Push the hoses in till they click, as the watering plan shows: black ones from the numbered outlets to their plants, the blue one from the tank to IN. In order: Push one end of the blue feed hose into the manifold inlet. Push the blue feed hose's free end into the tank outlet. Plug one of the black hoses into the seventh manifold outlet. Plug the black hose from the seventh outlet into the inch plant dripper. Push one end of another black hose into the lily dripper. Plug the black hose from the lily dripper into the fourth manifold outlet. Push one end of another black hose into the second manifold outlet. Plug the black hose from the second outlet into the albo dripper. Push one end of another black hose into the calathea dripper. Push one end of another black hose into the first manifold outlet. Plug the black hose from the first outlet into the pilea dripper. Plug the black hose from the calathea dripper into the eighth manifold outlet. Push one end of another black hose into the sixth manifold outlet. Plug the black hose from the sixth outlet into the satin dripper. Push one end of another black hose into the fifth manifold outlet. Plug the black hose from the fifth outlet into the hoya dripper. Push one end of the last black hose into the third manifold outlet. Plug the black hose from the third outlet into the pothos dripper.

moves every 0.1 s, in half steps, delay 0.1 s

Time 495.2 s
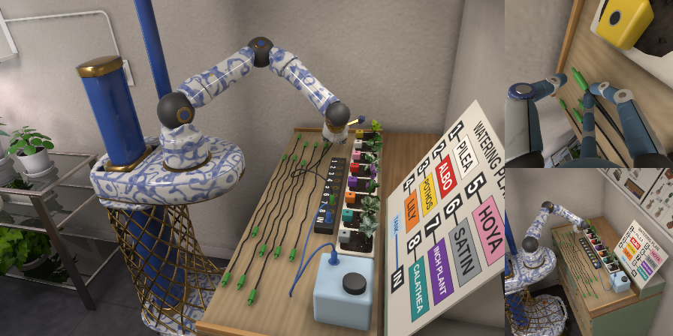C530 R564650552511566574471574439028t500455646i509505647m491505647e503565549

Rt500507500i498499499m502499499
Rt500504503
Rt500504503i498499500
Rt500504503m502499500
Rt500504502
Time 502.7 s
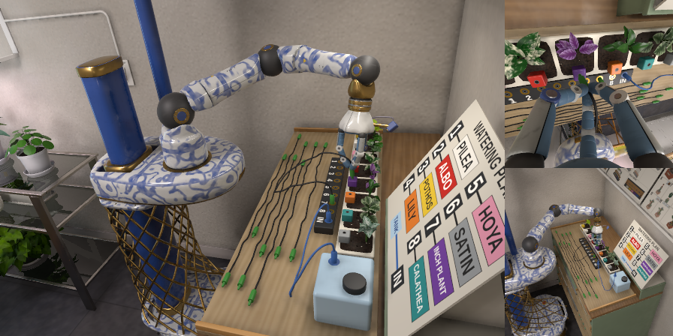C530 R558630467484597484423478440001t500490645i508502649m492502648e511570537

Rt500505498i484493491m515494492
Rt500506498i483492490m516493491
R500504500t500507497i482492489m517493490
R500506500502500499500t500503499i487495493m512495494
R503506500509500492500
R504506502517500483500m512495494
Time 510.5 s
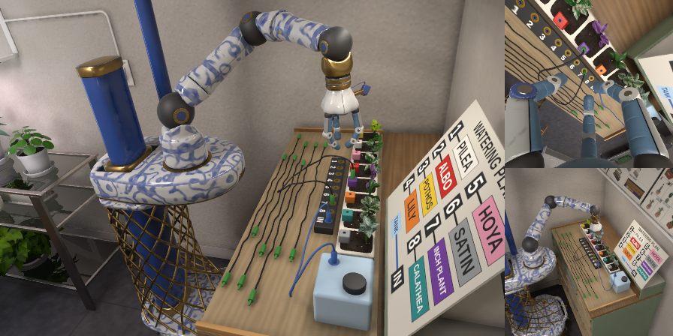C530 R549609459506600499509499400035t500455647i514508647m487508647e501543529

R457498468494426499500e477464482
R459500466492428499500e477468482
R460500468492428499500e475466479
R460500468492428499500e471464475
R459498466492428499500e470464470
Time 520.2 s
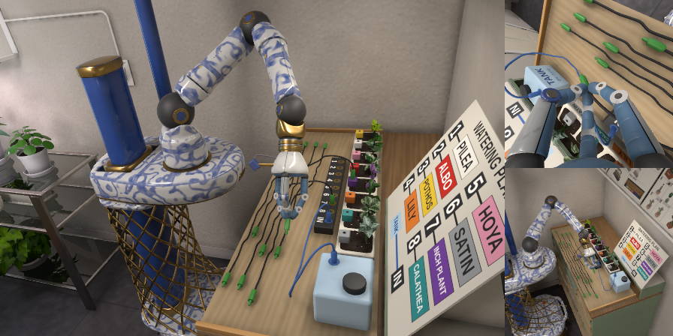C530 R510636426487585450531552580002t500490646i508502649m493502649e501542528

R498492501513498503500t500508496i482492489m518492489
Rt500509495i481491488m519492488
Rt500506497i485493491m515493491
Rt500503498i487495493m512495493
R500498500t500503499
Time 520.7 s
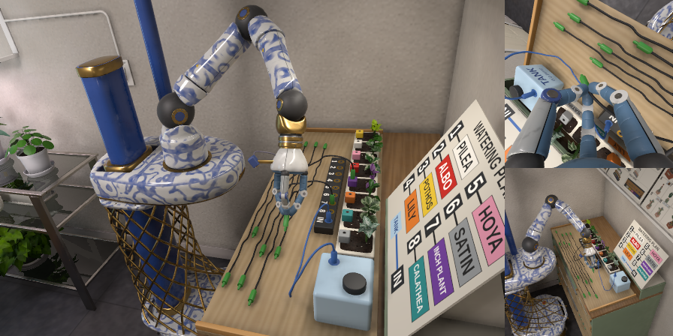C530 R510634427486590458529544585001t500491645i508503649m493502649e499538523

R507482502504498502500
R516460507508496501500e488488502
R523438512513492503500e478476502
R531420516515488503500e472468495
R542408519523486502500e470464483
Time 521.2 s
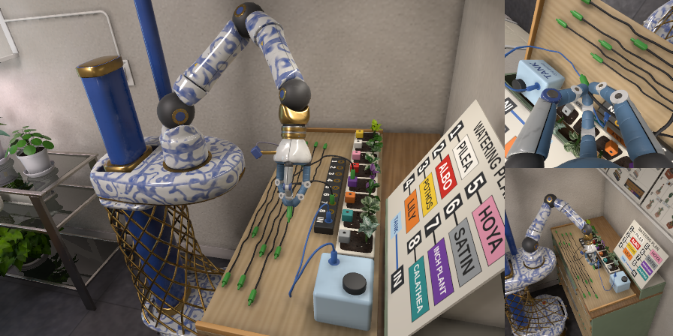C530 R513626428487592462526540588001t500490645i508503649m493502649e496535523

R553406523527482501500e473466471
R570432530533476502500e487478453
R582470536540470501500e508496441
R590494539543468498500e520510434
R590504539543468495500e526520431
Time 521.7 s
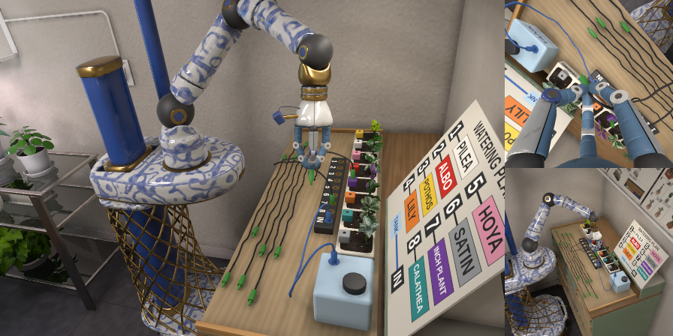C530 R529607437491598484507516598001t500490645i508503649m493502649e492529515

R583524540539470491500e531530438
R576548538535472489500e533538446
R557568531525482492500e530538467
R537574526512492495500t500504498i486494492m513495492e527534488
R523566525t500505498i485493492m515494492e519524505
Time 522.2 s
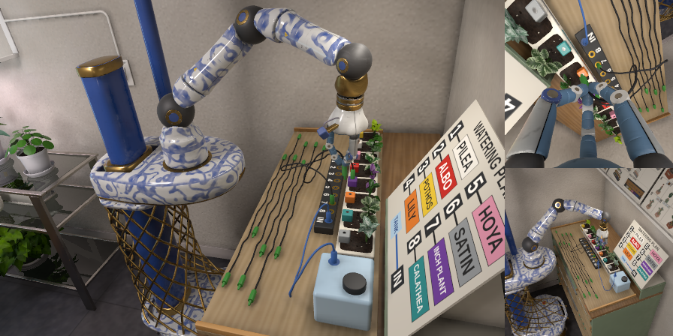C530 R549615447496599514482486597001t500490645i508503649m493502649e501538501

R517548520t500506497i484493491m516493491e512516508
R509526511t500503498i487495493m512495493e507510505
R504510505t500503499
hold
hold
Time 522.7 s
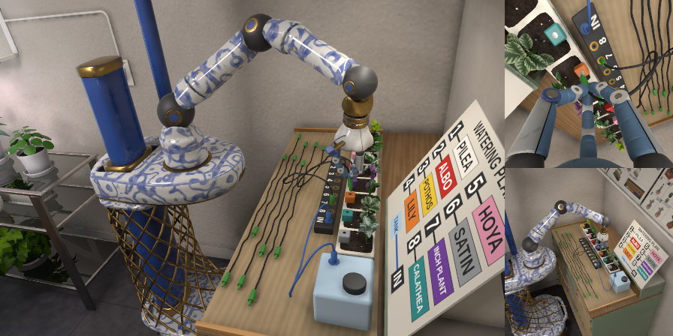C530 R553626451497599515481485597001t500491645i509503649m493502649e504542502

hold
hold
hold
hold
hold
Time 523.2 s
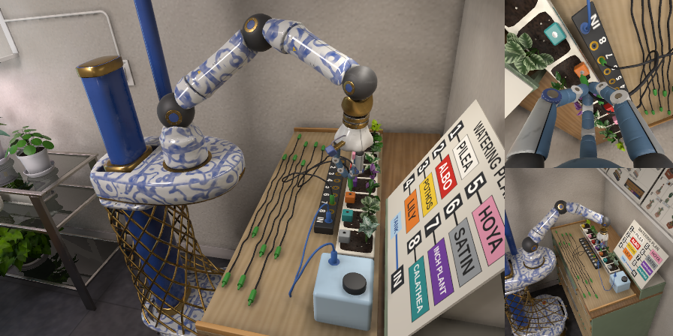C530 R553626451497599515481485597001t500491645i508503649m493502649e504542502

hold
hold
hold
hold
hold
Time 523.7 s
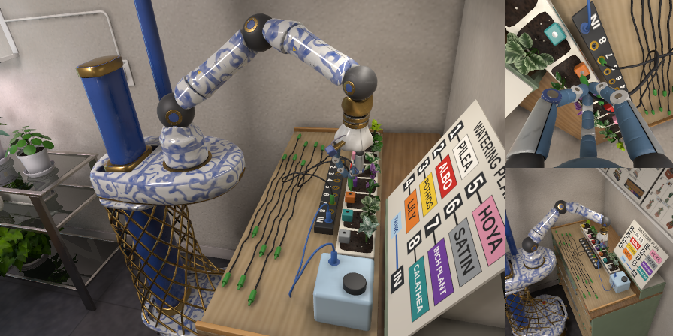C530 R553626451497599515481485597001t500491645i508503649m493502649e504542502

hold
hold
hold
hold
hold
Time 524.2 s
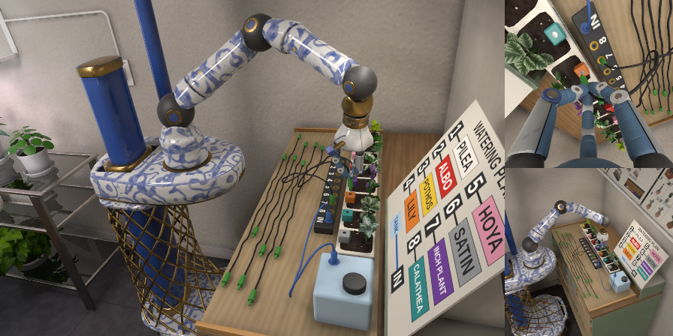C530 R553626451497599515481485597001t500491645i508503649m493502649e504542502

R496506498
R493510498
R496510498
R501510502
R503510503
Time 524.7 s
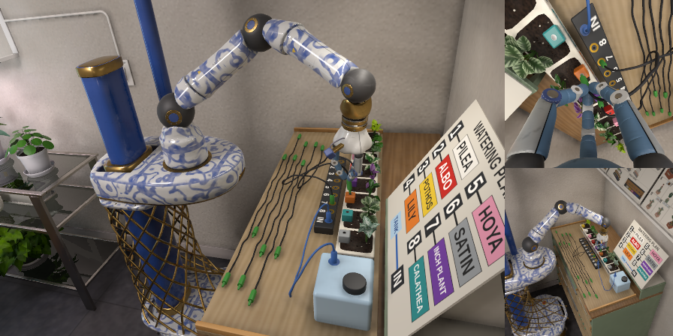C530 R553628451498599515481485597001t500491645i508503649m493502649e504542502

R503508503
R501506502
R501508502
hold
hold
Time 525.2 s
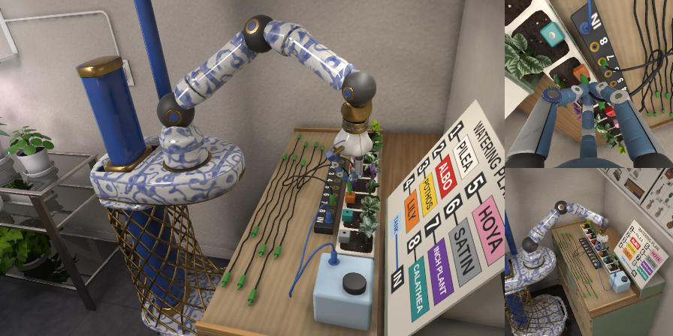C530 R553630452498599515481485597001t500491645i508503649m493503649e505543502

hold
hold
hold
hold
R499504496492500499500
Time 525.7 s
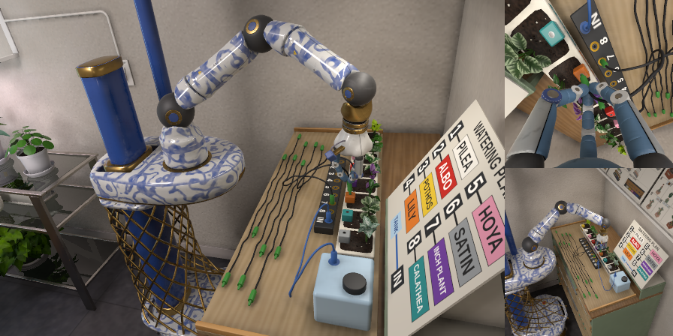C530 R553630452498599515481485597001t500491645i508503649m493503649e505543502

R499504493483500496500
R499506493481500495500
R501506492481500495500
R501510494486500499500
R500514497
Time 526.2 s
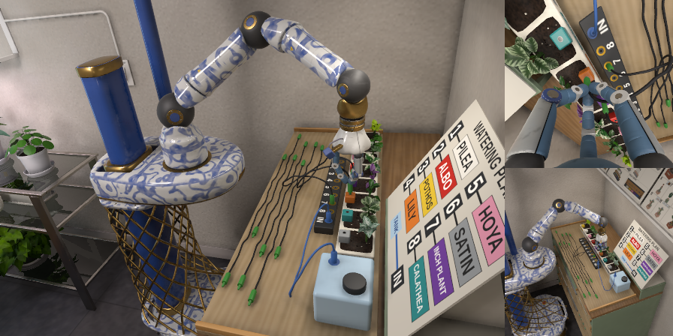C530 R553630450501600503480498598001t500491645i508504649m493503649e503541508

R502518499
R500520500
R498522501
R500522500
hold
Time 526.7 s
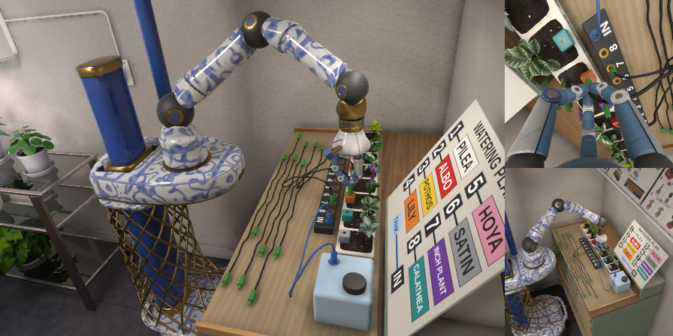C530 R553632450501600500480500598001t500491645i508504649m493503648e504541509

hold
R500514497
R499516496e507510502
hold
hold
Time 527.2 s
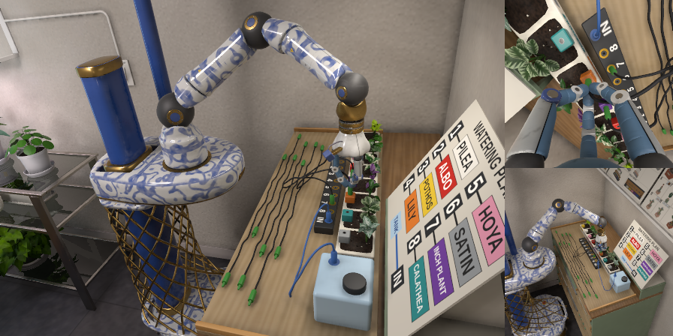C530 R553633450501600500480500598001t500491645i508504649m493503648e504542509

R499508496
R499500496
R500496497
R499492498
hold
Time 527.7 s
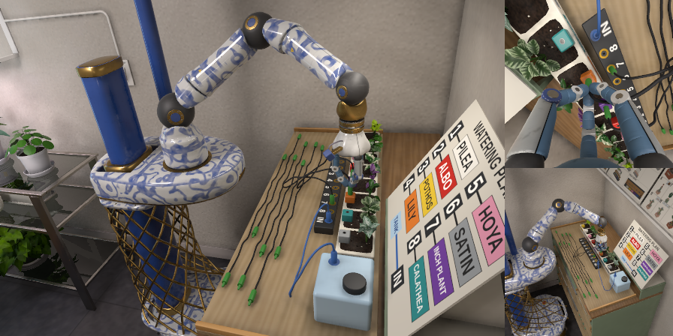C530 R553632450500600500480500598001t500491645i508504649m493503649e504542509

R499496498
hold
Ri487493493m513494493
Rt500503498m513493493
R499498498t500501499i491496494m508496495
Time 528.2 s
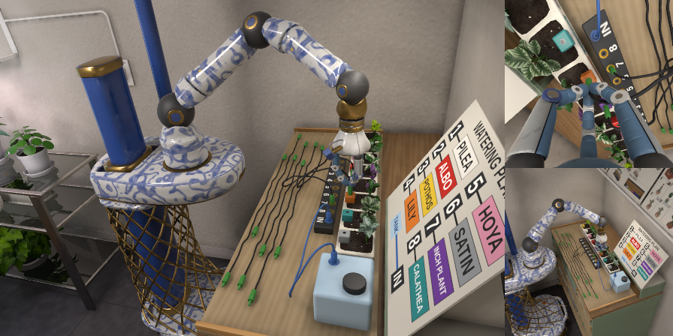C530 R553632450500600500480500598001t500491645i508504649m493503648e504541509

Rt500496500i500501496m499502497
Rt500492501i506505497m493505498
Rt500491502i507505498m492506498
R500498500t500495501i508505499m492505499
Ri504502500m496503500
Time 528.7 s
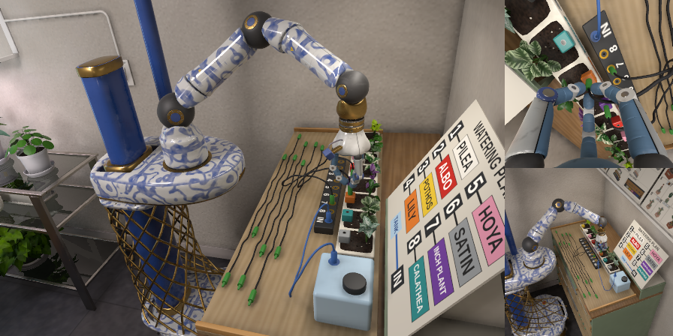C530 R553631449500600500481500598012t500484646i512507646m489506646e504541509

Ri501501501
Rm500500501
hold
R498500501
hold
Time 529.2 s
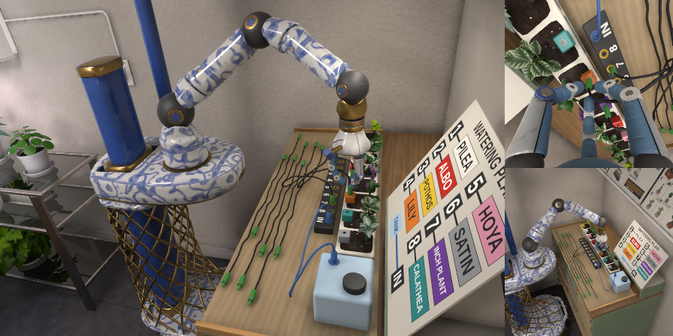C530 R553631449500600500480500598019t500483646i515509647m485509647e504541509

hold
hold
R502476499t500494500i505503500m495503500
R502448496t500489500i510505500m490505500
R502428483t500487500i512507500m488507500e488484492
R505422472i509505500m491505500e493488482
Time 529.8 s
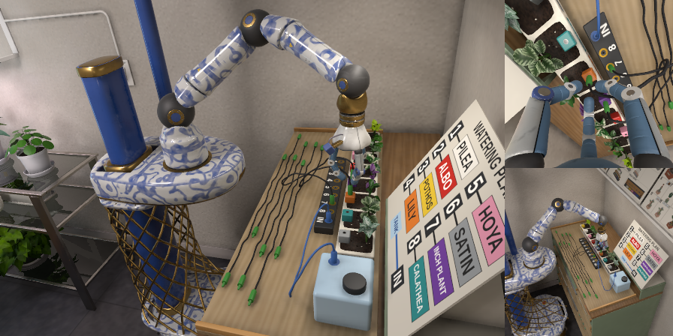C530 R553626449500600500480500598027t500478646i519511647m481511647e502539509

R507426474t500495500e493490480
R505436481e493492482
R501462492
hold
hold
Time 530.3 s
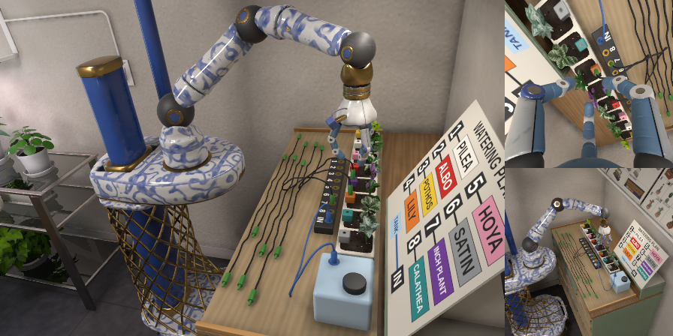C530 R554609444500600500480500598047t500468646i527516647m473516647e500537505

hold
Rt500487500i493496500m507496500
Ri494497501m506497501
Ri494497501
Ri493496501m506496501
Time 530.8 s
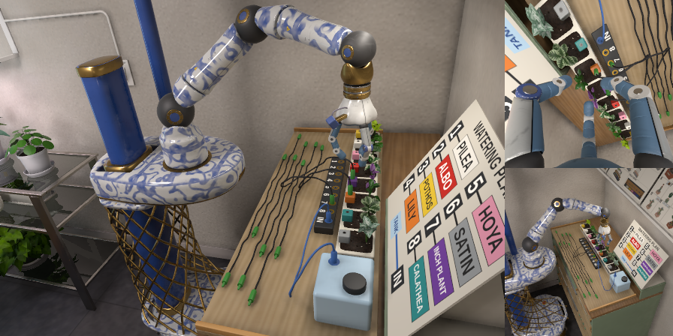C530 R554609444500600500480500598047t500459647i524514647m476514647e500537505

Ri492495499m507496499
Ri492495499m508495499
hold
hold
hold
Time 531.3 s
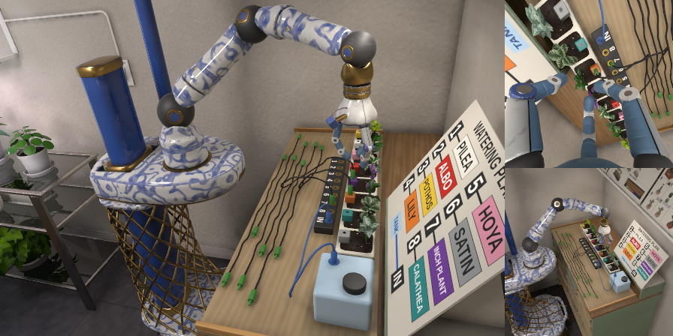C530 R554609444500600500480500598036t500455647i514508647m485509647e500537505

hold
R499500511500512500500
R499500524500526500500
R498498538499538498500
R497498547499548498500
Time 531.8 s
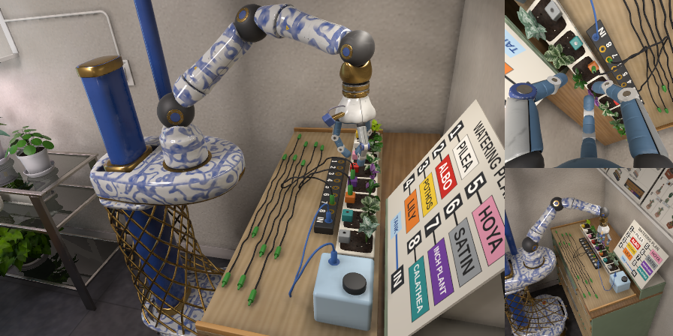C530 R554609447500600500493500600034t500456646i513508647m486508647e500536507

R498498557500556500500e493498550
R500498562502564499500e495502556
R498500567500568497500e490502560
R497500568499568498500
R497498568500568500500
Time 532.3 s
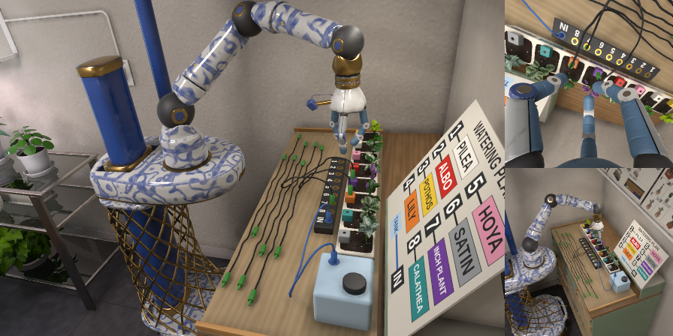C530 R553609463501600499548500588034t500456646i513507647m486508647e497535521

R499498568502570499500
R499500568502570499500e488514557
R498500569500570500500e487518560
R497500568500568500500e486518558
R497498568500570497500e484518555
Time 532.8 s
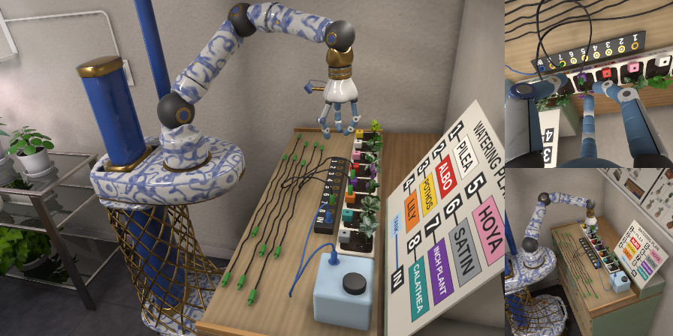C530 R553609482500600499591500541034t500456646i513507647m486508647e493537536

R497500568500570497500e482520554
R498500569502570499500e483522551
R498500569502570499500e484524550
R498500569500570497500e481524549
R497500568500568497500e480524545
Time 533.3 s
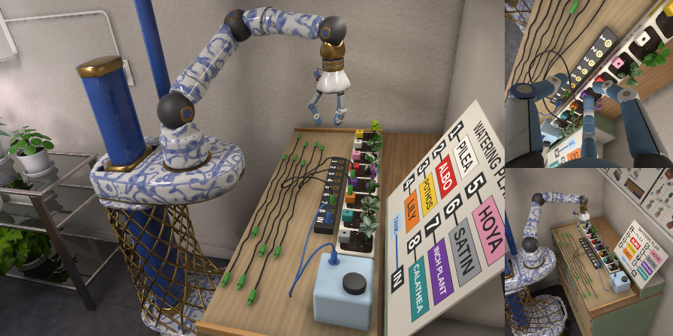C530 R552609500500600498597500477034t500456646i513507647m486508647e488543551

R497500568500568497500e481526542
R498500567502570499500e481528539
R498502569502570499500e481530539
R498516569502568496500e481534539
R498534567502568496500e482542541
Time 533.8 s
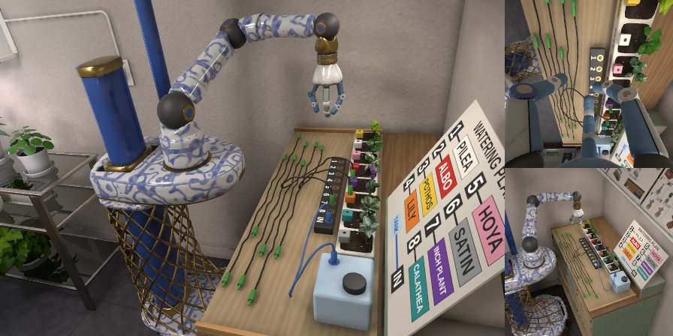C530 R551610519499600498564499424034t500456646i513507647m486508647e482551563

R497564568500570497500e485556544
R498590567500568497500e485566544
R497602565500566497500e484568540
R497602559502564496500e484566534
R498590554502556496500e488558526
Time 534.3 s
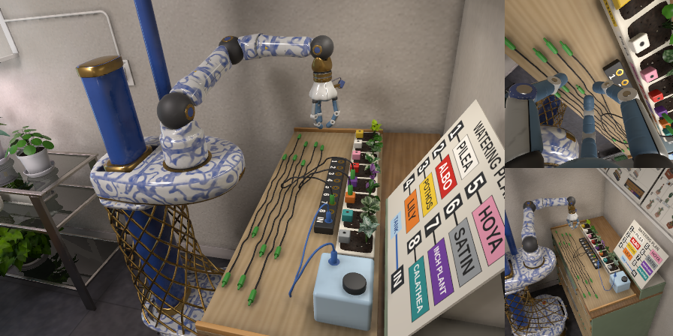C530 R551631537499600497506497400034t500455646i513507647m486508647e478566574

R499576545500546497500e490548519
R498558535502536499500e490536513
R498542525502526499500e492526509
R499522514502514499500
hold
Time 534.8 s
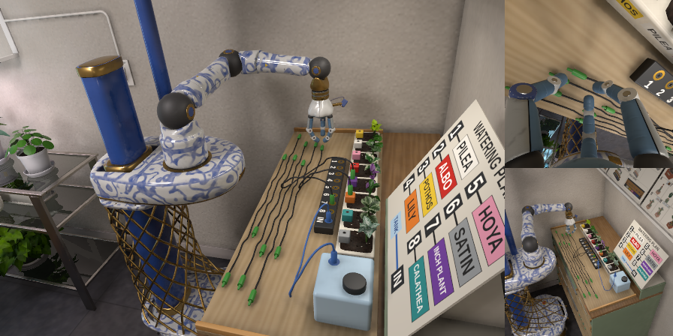C530 R550647547498600498471497404034t500455646i513507647m486508647e475578579

hold
hold
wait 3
R502498499
hold
hold
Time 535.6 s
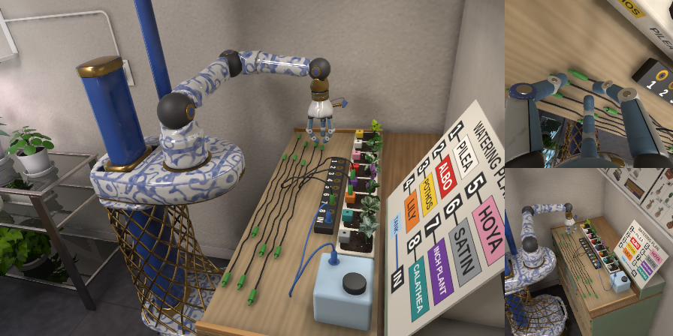C530 R550647547499600498471498404034t500455646i513507647m486508647e475578579

hold
R500516497499496498500
R501530494499492498500
R501534494500490500500
R502530496500492500500
R500526497e501516502
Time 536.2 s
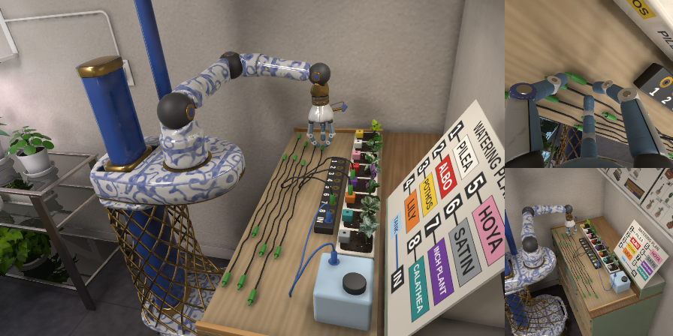C530 R551652546499600498475498403034t500455646i513507647m486508647e475580579

R500518500e501516502
hold
Rt500499500
hold
hold
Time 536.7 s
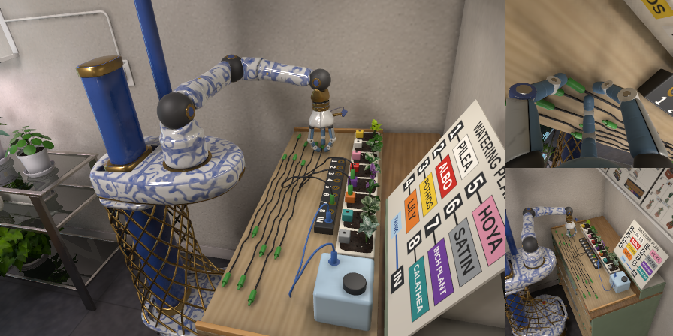C530 R551656546500600498477498403034t500455646i513507647m486508647e475583580

R500504500t500501501
R500506500t500502501
Rt500503501
Rt500503500
R499504498
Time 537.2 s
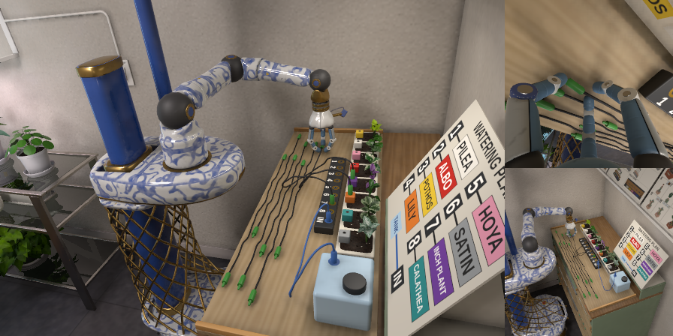C530 R551657546500600498477498403034t500456647i513507647m486508647e475583580

Rt500502499
Rt500501498
Rt500500498i496498500m504498500
hold
Rt500499500i496498500m504498500
Rt500499502m503498500
Rt500500503
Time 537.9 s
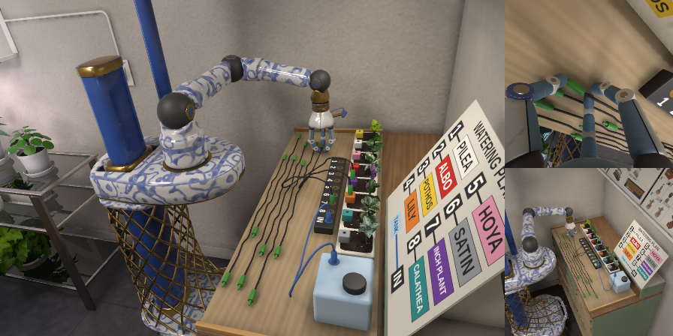C530 R551657546500600498477498403029t500455645i510506647m490506647e475583580

Rt500503503
hold
Rt500502501
Rt500501500
Rt500500498
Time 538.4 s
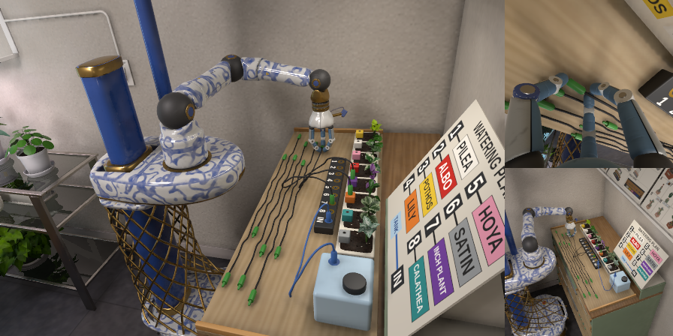C530 R551657546500600498477498403027t500456648i509505647m491506647e475583580

Rt500498497
Rt500496497
hold
R500500500502500499500
R497498497513500497500t500501502
R496496493526500494500t500503503
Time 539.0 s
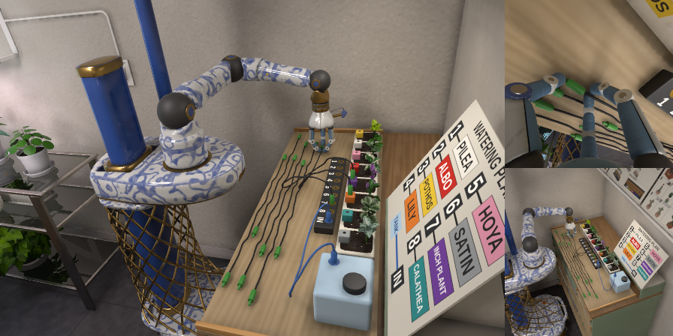C530 R551657546500600499477499403029t500453645i509505647m491505647e475583580

R498494491535500492500t500503502e522466482
R498492491538500492500e529466476
R498492491538500492500t500501500e534470472
R497494490539500491500
R497494490539500491500
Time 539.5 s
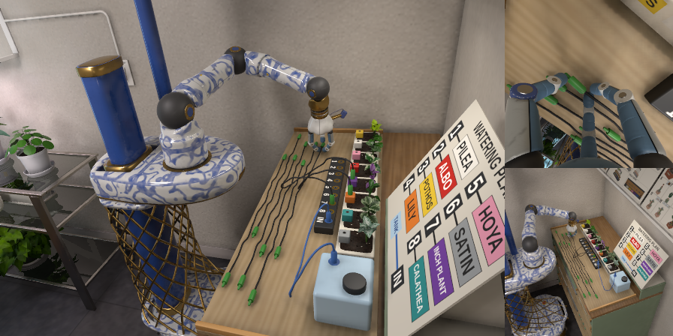C530 R550656545507596528477529407027t500455647i509505647m491505647e481575575

R497494490538500492500
R498492491538500492500e547486453
R498492491539498494500e547494453
R496494493539498494500e547502453
R496494493536500493500
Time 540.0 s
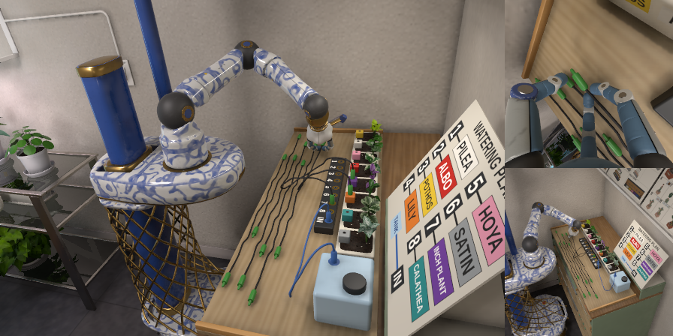C530 R550653544515579559482561423027t500456647i509505647m491505647e492569564

R498496494525500495500
R499498498
hold
hold
hold
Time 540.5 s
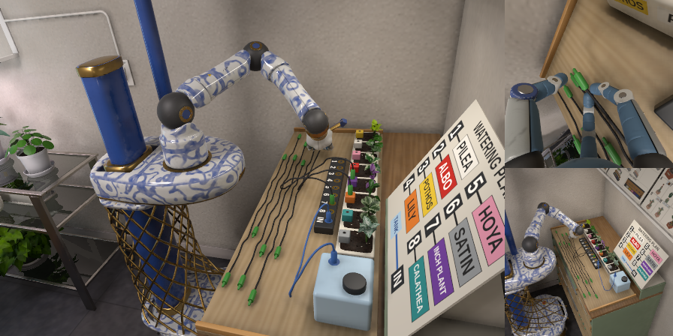C530 R550651543518567572484575435027t500456647i509505647m491505647e498569557

hold
R500500500502510509500
R502500499503518519500
R502500499505522522500
R502500499506522523500
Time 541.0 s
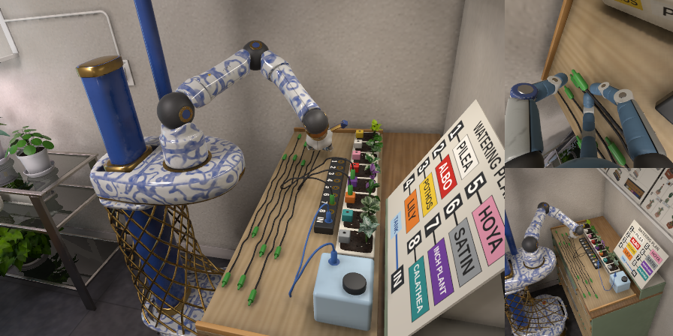C530 R550652543518567572475574437027t500456647i509505647m491505647e498569557

R500500497506522523500e502496496
R500500500505520522500
R500500500503514513500
R500498500
hold
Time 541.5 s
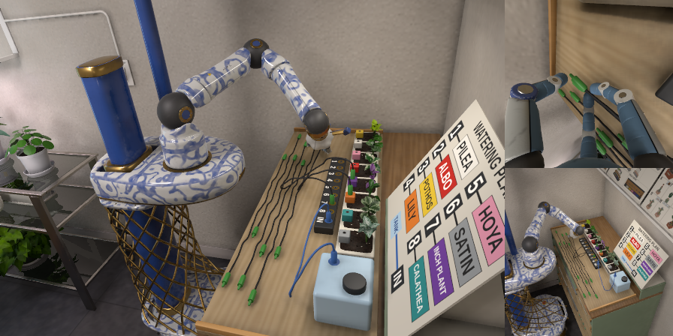C530 R550652543518567572451570447027t500456647i509505647m491505647e499567556

hold
hold
Rt500507500i498499500m502499500
Rt500504502
Rt500504502
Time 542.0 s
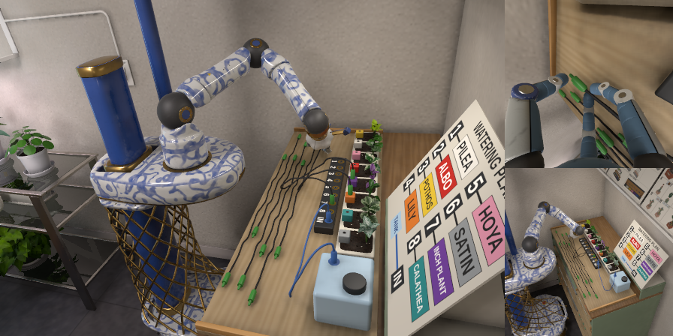C530 R550652543518567572451570448024t500459647i509505647m492505647e499567556

Rt500504502
Rt500505502m501500499
Rt500505502
Rt500507501
Rt500509500
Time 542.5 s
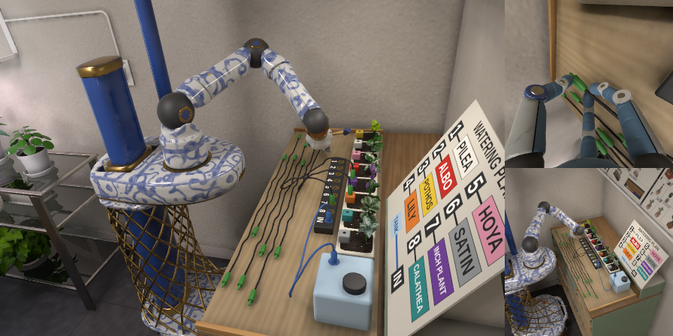C530 R550652543518567572451570448020t500465651i508505648m492504647e499567556

Rt500510499
Rt500510498i499499499
Rt500510498
Rt500510498
R500498500t500508497i497498499m503499499
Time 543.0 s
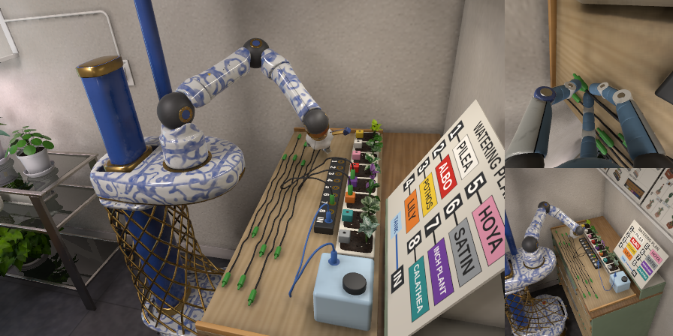C530 R550652543518567572451570448010t500480649i508504647m491504647e499567556

R500488500t500505498i495497499m506497499
R500474500498500501500i495497500
R499462498496500501500i494497499m506497499e484476508
R499454498492500499500i493497499m508497499e474472516
R499460498485500497500t500505498i491496495m510496495
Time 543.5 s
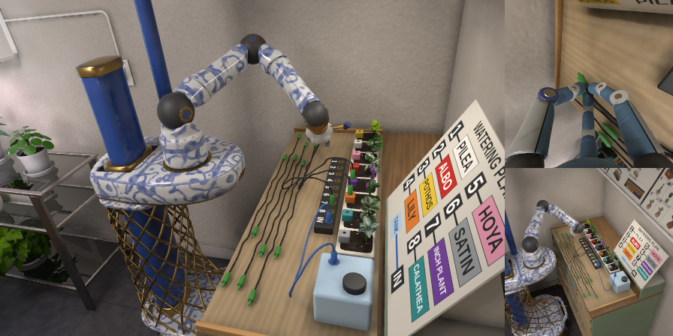C530 R550645543518568571451568446005t500485647i507503649m492503649e497563556

R499472498478500495500t500508497i487494492m514494492
R496476498472500495500t500509496i485494490m515493490
R496476498468500496500i485494491m515494491
R497476497469500494500t500508497i484494491m516493491e451496541
R499478498472500495500t500509496i483493490m517493490e455502537
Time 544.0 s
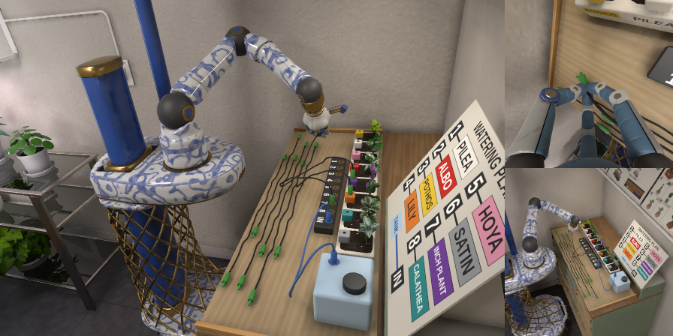C530 R549639542521582553453556431002t500488646i507502648m493502649e486557564

R499482498476500496500i482492489m518492489e462502529
R497484500480500498500t500510495i481491488m519491488e468504524
R499492498489498499500t500511495i480491487m520490487e482506515
R500498500t500512494i479490486m521490486e494502505
Ri478490485m522489485
